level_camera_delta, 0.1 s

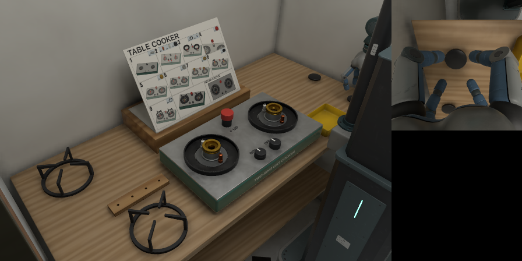R 655 759 1178, 0 100 0, -100 0 9, 69, tips 0 -44 157, 44 0 157, 0 44 157, -44 0 157. Base. Camera 832, -1 64 77, 100 2 0

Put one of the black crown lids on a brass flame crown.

R501507500500500500501i500500500m500500499r500500500 B500500500
